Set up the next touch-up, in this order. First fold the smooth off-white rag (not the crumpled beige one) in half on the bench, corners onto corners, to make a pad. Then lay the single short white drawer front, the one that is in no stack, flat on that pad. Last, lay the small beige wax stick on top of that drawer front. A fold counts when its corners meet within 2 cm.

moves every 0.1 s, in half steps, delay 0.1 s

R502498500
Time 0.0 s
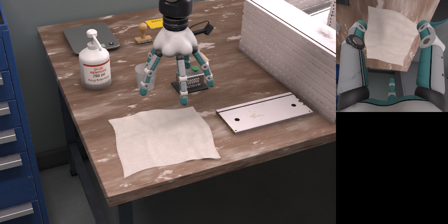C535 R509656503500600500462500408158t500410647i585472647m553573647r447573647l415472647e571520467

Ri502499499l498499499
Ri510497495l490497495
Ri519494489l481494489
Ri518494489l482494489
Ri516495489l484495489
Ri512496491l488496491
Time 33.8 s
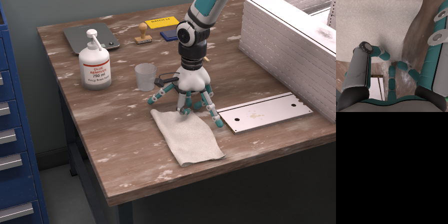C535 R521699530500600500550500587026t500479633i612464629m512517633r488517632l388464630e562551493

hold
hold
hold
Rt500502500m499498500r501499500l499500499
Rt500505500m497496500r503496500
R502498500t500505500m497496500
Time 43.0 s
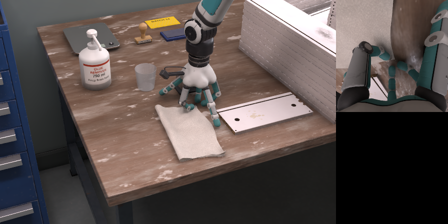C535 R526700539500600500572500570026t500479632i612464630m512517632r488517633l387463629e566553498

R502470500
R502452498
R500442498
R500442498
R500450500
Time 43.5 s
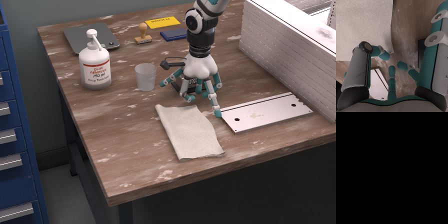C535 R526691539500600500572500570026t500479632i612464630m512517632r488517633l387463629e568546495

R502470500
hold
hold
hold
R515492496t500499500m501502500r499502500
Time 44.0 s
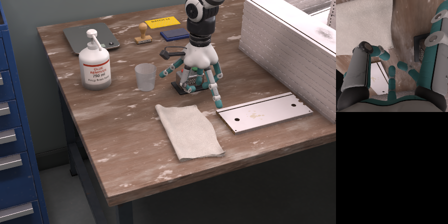C535 R526684539500600500572500570026t500479632i612464630m512517632r488517633l387463629e570541493

R531486491t500495500m503504500r497505500
R549480489500490500500t500492500m505507500r495507500
R562478487500478500500t500490502m507509502r494509502
R568482486500460500500t500489506m507509506r493509506
R568486486500444500500t500489509m507509509r493509509
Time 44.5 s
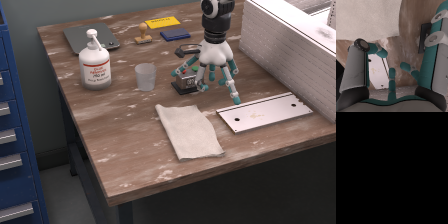C535 R540680536500600500558500581048t500468635i612464630m519526635r481526635l387463629e577533492

R566492485500436500500t500489512m505507510r493509512
R562496487500436500500t500489508m506509508r493509508
R558498486500436498500t500489504m507510505r493509504
R558502486500436498500t500489501m507510503r493509501
R560508487500436500500t500489500m507510501r493510500
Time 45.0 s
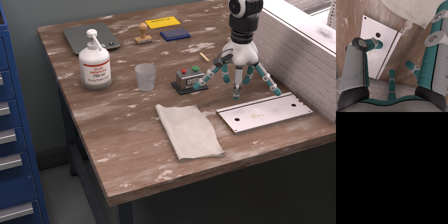C535 R556679532500600500501500600083t500450647i612464630m529540646r471540646l387463629e585527492

R564514487500438500500t500489500m507510500r493510500
R560524487500450498500t500489500m507510500r493510500
R550532487500466498500t500489500m507510500r493510500
R535530492500482500500t500489500m507510500r493509500
R523524495t500489500m507509500r493509500
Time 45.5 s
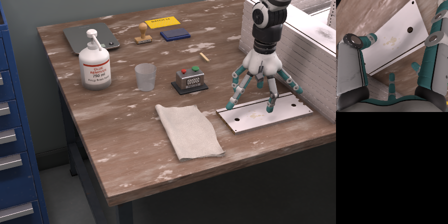C535 R570686529500600500462500593115t500434647i612464630m538553647r461553647l387463629e589528496

R513512495t500489500m507509500r493509500
Rt500488500m507509500r493510500
R502498498t500490500m505507500
Rt500495500
hold
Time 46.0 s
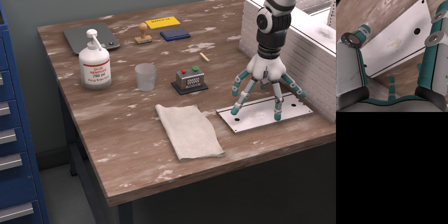C535 R572688529500600500462500592150t500416647i612464630m548567647r451567647l387463629e589530498

hold
R502516500
R502532500
R502536498
R502530498
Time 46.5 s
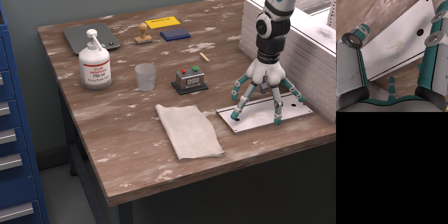C535 R572693529500600500462500592150t500417647i612464630m549567647r451567647l387463629e588533500

R502516498
hold
hold
Rt500505500i504499496m498496500r503496500l496499496
Rt500519504m492489503r508490503
Rt500519504r508490503
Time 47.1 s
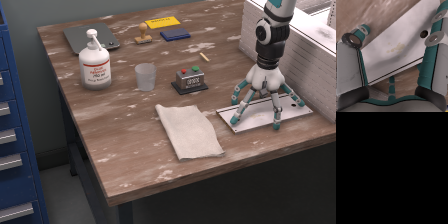C535 R572696529500600500462500592139t500423648i613464629m546563648r454563647l385463627e587536502

Rt500516502i504499496m492490502r508490502l498499497
Rt500510500m493489501r507489501l498499498
Rt500512500i504498496m494489501r506489501l498499497
Rt500517500m496490501r504489501l496499496
Rt500520500i502499497m497491501r502490501
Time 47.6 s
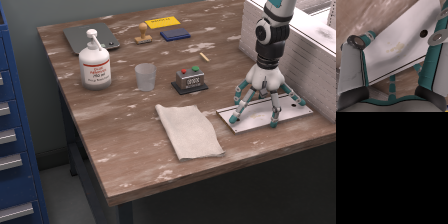C535 R572696529500600500462500592124t500431650i616462625m540558649r460558649l384462626e587536502

Rt500521500m498491501
Rt500521500i503499497r501490501
hold
hold
R500480500
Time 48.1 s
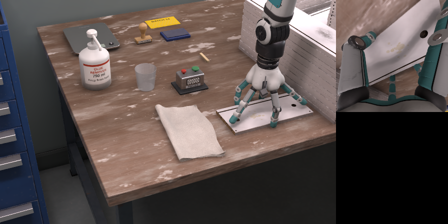C535 R572696529500600500462500592125t500433650i617462625m540559649r459559649l382462623e587536502

R494458497
R475440487
R452434477500494500500
R433454468500472500500
R424480463500448500500
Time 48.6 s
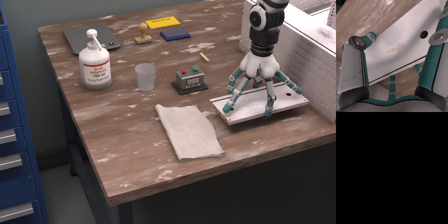C535 R564684526500600500457500590125t500433650i618462624m540560649r459560649l382462623e587528494

R427492466500434500500
R435496469500432500500
R443496473500432500500
R445496474500432500500
R445498474500434502500
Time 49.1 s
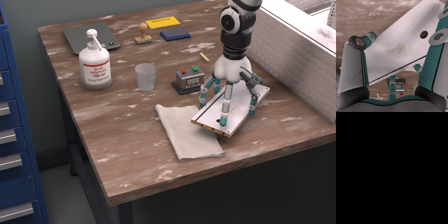C535 R544682516500600500409500542125t500433650i618462624m540560649r459560649l382462623e575528485

R443498473500434502500
R441498471500434500500
R437500471500436500500
R431510468500444500500
R431520468500456502500
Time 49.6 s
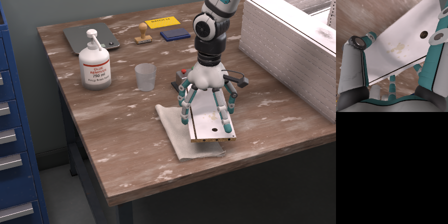C535 R528683509500600500401500488125t500433650i618462624m540560649r459560649l382462623e568530480

R447526474500476502500
R468524484
R487514492
hold
R502496500
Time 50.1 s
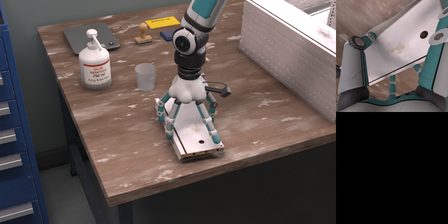C535 R518689504500600500404500472125t500433650i618462624m540560649r459560649l382462623e560537478

R502496500500500500500
hold
R502498500
R502504500
R502512500
R504516502
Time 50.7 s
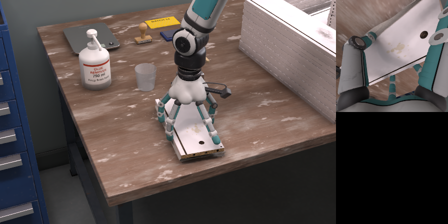C535 R518690504500600500404500472125t500433650i618462624m540560649r459560649l382462623e560538478

R506516505
R506512505
R504508504
hold
hold
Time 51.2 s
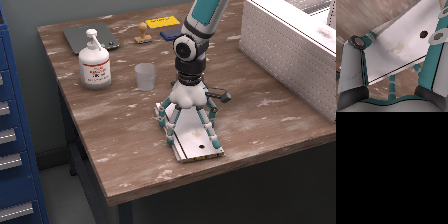C535 R518694505500600500404500472125t500433650i618462624m540560649r459560649l382462623e558541480

hold
R502500500t500517500i500500499m498491501r502491501l500500499
Rt500507501i499500501m502497501r498496501l501500501
Rt500491500i498501503m508505500r493505500l503501503
R502496500t500482498i498501502m512510498r489511498l502501502
Rt500479496i497501503m510511497r491512497l502501502
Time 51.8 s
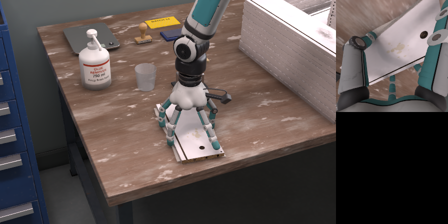C535 R518695505500600500404500473130t500432651i616462626m543562649r456561649l384462626e558542480

Rt500484496
Rl498499498
Rt500498500r499501500
Rl498499498
R502486500t500507500m498497500r502496500
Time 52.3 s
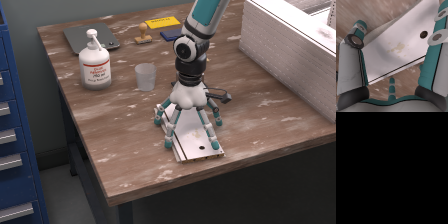C535 R518695505500600500404500472158t500410647i613463629m553572646r447573646l387463629e558541480

R502466500t500511500m496494500r505493500l501500500
R502442500t500511499m494492500r506491500
R502424504t500509500m494491500r506492500
R506422519t500506500m494491500r506492500
R509430545t500505500m494491500r506491500l499500500
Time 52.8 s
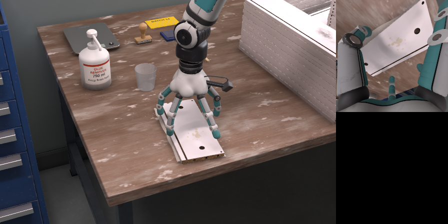C535 R518681506500600501404500472137t500424647i613463629m545562647r455562647l388463629e565530476

R514452568500498500500t500505500m493491500r507491500
R517478584t500506500m493491500r507491500
R518494593502498500500t500507500m493491500r507491500
R520498595t500507500m493491500r507491500
R520498593504498500500t500508500m493491500r507491500
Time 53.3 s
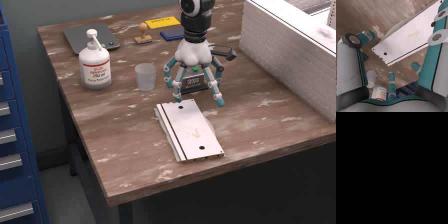C535 R522673527499600501404500471109t500433647i613463629m536549647r465549647l387463629e571531485

R520498593504496502500t500508500m493490500r507490500
R520498591504496502500t500508500m493490500r507490500
R518498593t500508500m493490500r507490500
R518498593504498500500t500509500m493490500r507490500
R520498591504498500500t500510500m493490500r507490500
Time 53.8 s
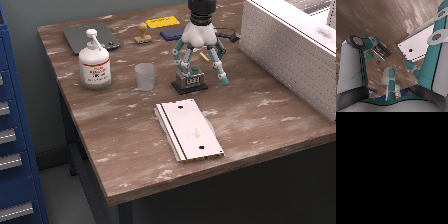C535 R527673553498600503405499469078t500445647i613463629m525535647r475535647l387463629e575539497

R520498591504498502500t500511500m493490500r507490500
R518498591506498503500t500511500m493491500r507490500
R518498591506498501500t500511500r504495500
R518498591504498500500t500511500m496495500r504495500
R520500593t500511500m497496500r503496500
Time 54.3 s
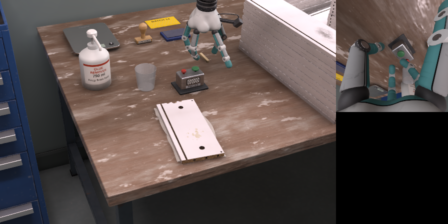C535 R532673579497600506406499466046t500462647i613463629m516522647r484523647l387463629e579551507

R518502591504498502500t500511500
R516514586t500506499r501498499
R515534578504498500500t500504499
R513550560t500503500
R509556541
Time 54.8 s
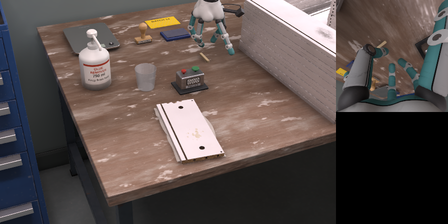C535 R536677601496600507406499465033t500474646i613463629m514519647r486519646l387463629e582570515

R505550525t500502500
R503538512
R501522506
R502508502
hold
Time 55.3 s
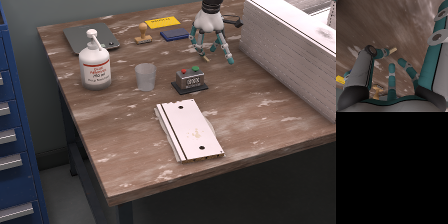C535 R537689608496600508407499464031t500477647i613463629m514519647r486519646l387463629e583592518

hold
hold
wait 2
R500496496
hold
hold
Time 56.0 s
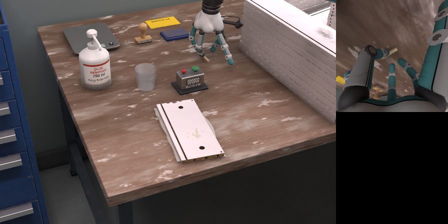C535 R537689608496600508407499464031t500477647i613463629m514519647r486519646l387463629e583591518

hold
R500514496
R500532496
R500536496
R500528496
R502514496
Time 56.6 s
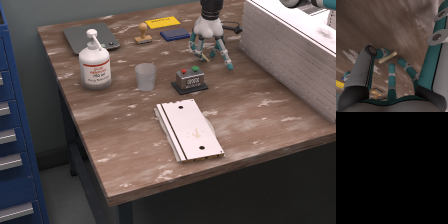C535 R537695608496600508407499464031t500477647i613463629m514519647r486519646l387463629e583599517

hold
hold
Rt500502500m500499500r501499500
Rt500505500m498496500r503497500
R502502498
Rt500505500r503496500
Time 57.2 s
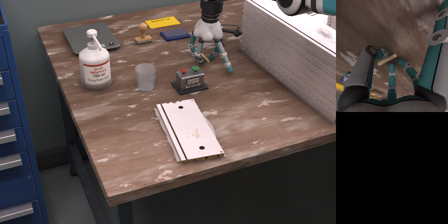C535 R537697608496600508407499464025t500480647i613463629m512517646r488517646l387463629e584603516

Rt500505500m498497500r502496500
Rt500505500m498497500r502496500
Rt500505500r503496500
Rt500505500m498497501r503496500
Rt500505500m498497501r503496500
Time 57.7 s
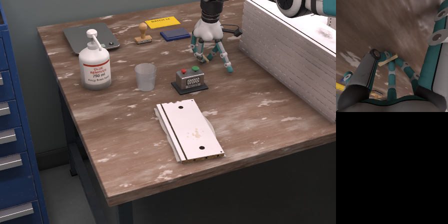C535 R537697608496600508407499464013t500487647i613463629m509512646r491512647l387463629e584603516

Rt500499500m498497501r501499500
Rt500503498m499499499r502498498
Rt500506496i496501504m498498497r503496497l503501503
Ri494502505m499499498r502497498l505502505
Ri494502505m498498498r501496498l506502505
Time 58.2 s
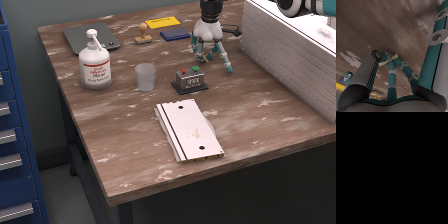C535 R537697608496600508407499464010t500488647i612463630m508511646r493511647l388463630e584603516

Rt500505498i495502504l505502504
Ri494502505l504501503
Ri494502505m499497499l505502504
R500498496l506502504
R500480496i499501501
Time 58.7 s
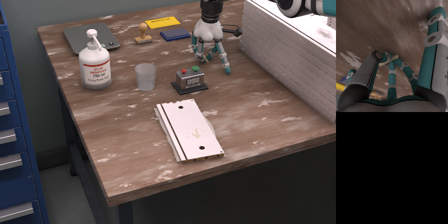C535 R537697608496600508407499464009t500489646i602467638m508511646r493511647l396467637e583603516

R500454496
R500420496i501500499l503501502
R501404488
R496420467
R492450443i498500501
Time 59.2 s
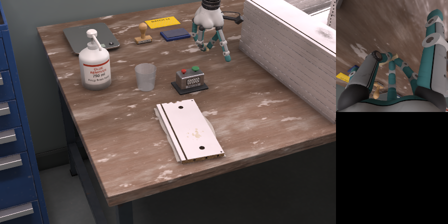C535 R537680607496600509407499464009t500489647i602467638m508511646r493511647l402468641e582575517

R490466430
R486476412
R482488391i497501501m499496498
R479496379
R482498377
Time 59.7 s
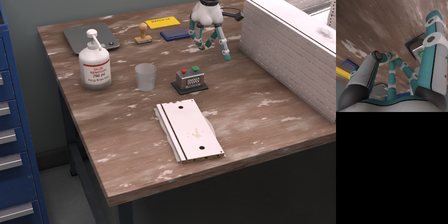C535 R533674586496600509407499465009t500489647i599468640m508511646r493511647l403469641e580554509

R482498377
R479498379
R479498379
R481498379
R481498379
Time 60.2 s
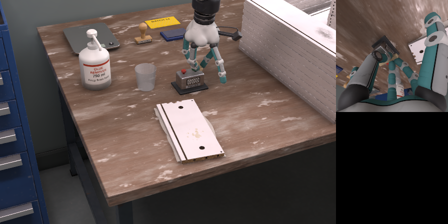C535 R527674549496600509407499464009t500489647i597468640m508511646r493511647l403469641e574534491

R479500379
R479502379
R481506381
R484526396
R488548414
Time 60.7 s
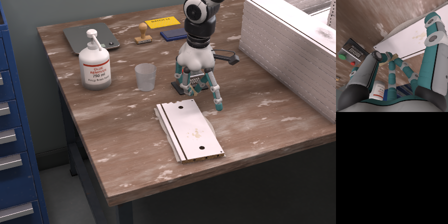C535 R521675517496600509407500464009t500489647i598468640m508511646r493511647l403469641e568528477

R493556441i500500501r500496498
R496546467
R500526486
hold
R502498500
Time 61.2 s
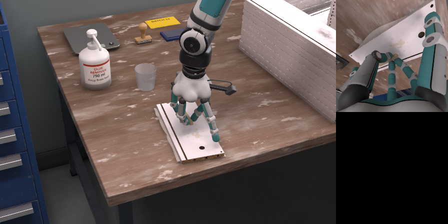C535 R519687505496600509407500464009t500489647i598468641m508511646r492511646l403469641e562534475

hold
hold
hold
hold
R504500502
hold
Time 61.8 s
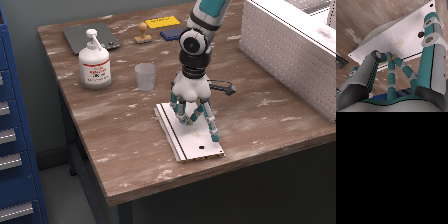C535 R519687505496600508407499464009t500489647i598468641m508511646r492511646l403469641e562534476

hold
hold
R500506500
R500514500t500506497m500496499r500496499
R502518500
R502518500
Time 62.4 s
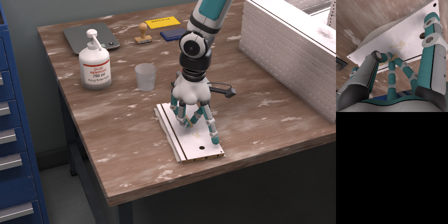C535 R519690505496600508407499464009t500489647i598468641m508511646r492511647l403469641e560536477

R502514500
R502510500
hold
R500500500
hold
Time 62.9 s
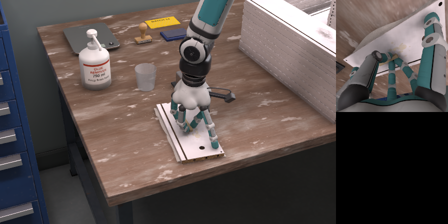C535 R519692505496600508407499464009t500489647i598468641m508511646r492511647l403469641e559538477

hold
Rt500504498m500497499r500497499
Rt500501500m500499500r500499500
Rt500499500m500501500r500501500
hold
Rm501501500r499501500
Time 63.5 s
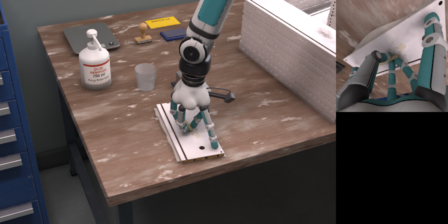C535 R519692505496600508407499464011t500487647i598468641m508512647r492512647l403469641e559538477

Rt500499500
Rt500497500m503502500r497502500
Rt500492500i505498497m504505500r496505500l495498497
Ri510497493l490497493
Ri510497493m502503500l489496491
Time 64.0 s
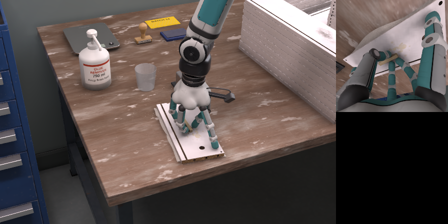C535 R519692505496600508407499464023t500481647i603466638m511516647r489516647l398467638e559538477

Ri505498496l491497492
Ri504499497l493498494
Ri505499496
Ri504499496
Ri504499496
